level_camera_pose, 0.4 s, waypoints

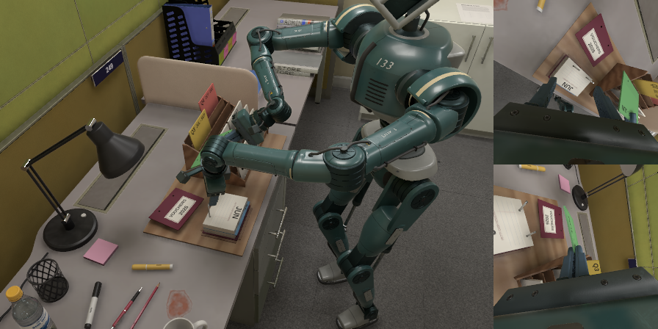R -89 804 994, -83 54 -8, -55 -82 16, 2. L -118 818 804, -16 94 30, -22 -33 92, 70. Base. Camera 1047, -1 67 74, 100 2 0
R478701498417554492445418516002 L471704451484594530478467592070 B500500500

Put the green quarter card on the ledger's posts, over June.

R489726473401511495489401503000
